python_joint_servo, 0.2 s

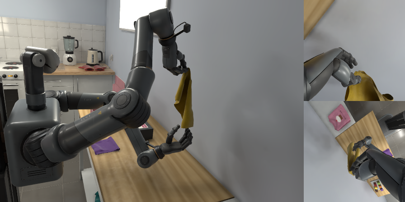R joints 114 54 -50 80 95 -107 -141, 608 -105 1338, 88 29 -37, -36 -12 -93, 0, tips 15 49 119, 24 54 124, 6 56 124, -13 51 121. L joints 95 16 -120 75 -23 -91 -37, 646 -97 1046, 36 -6 93, -92 17 36, 35, tips 17 -21 123, 26 -72 125, 6 -72 125, -15 -73 121. Torso joints 535. Base. Camera 122 -859 1478, 40 86 -32, 91 -39 9
right.servo_j([1.988, 0.937, -0.876, 1.402, 1.659, -1.859, -2.461])
right.gripper.move(0.000)
right.move_thumb(0.015, 0.049, 0.119)
right.move_index(0.024, 0.054, 0.124)
right.move_middle(0.006, 0.056, 0.124)
right.move_ring(-0.013, 0.051, 0.121)
left.servo_j([1.659, 0.281, -2.100, 1.306, -0.404, -1.593, -0.640])
left.gripper.move(0.035)
left.move_thumb(0.017, -0.021, 0.123)
left.move_index(0.026, -0.072, 0.125)
left.move_middle(0.006, -0.072, 0.125)
left.move_ring(-0.015, -0.073, 0.121)
torso.move(0.535)
base.move(0.000, 0.000, 0.000)

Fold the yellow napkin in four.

right.servo_j([1.987, 0.938, -0.876, 1.402, 1.659, -1.858, -2.461])
right.move_thumb(0.021, 0.068, 0.109)
right.move_index(0.023, 0.039, 0.117)
right.move_middle(0.006, 0.047, 0.120)
left.servo_j([1.673, 0.292, -2.091, 1.320, -0.401, -1.585, -0.650])
left.gripper.move(0.033)
left.move_thumb(0.017, -0.022, 0.123)
left.move_index(0.026, -0.071, 0.125)
left.move_ring(-0.015, -0.072, 0.120)
